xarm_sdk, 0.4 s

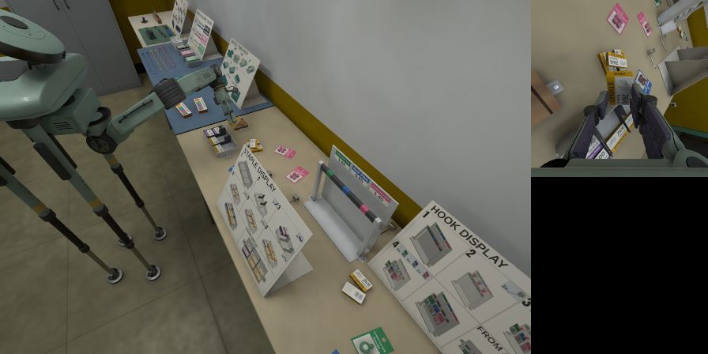R 766 157 114, 30 -65 -69, -20 -76 62, 35. Base. Camera 799 -942 847, 8 68 -73, 99 -13 -2
arm.set_servo_cartesian([765.5, 157.2, 113.9, 138.0, -21.0, 3.1])
arm.set_gripper_position(247)
base.move(0.0, 0.0, 0.0)

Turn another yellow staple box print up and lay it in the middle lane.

arm.set_servo_cartesian([747.1, 150.1, 112.9, 142.1, 1.0, 24.6])
arm.set_gripper_position(0)
base.move(0.1, 0.0, 0.0)
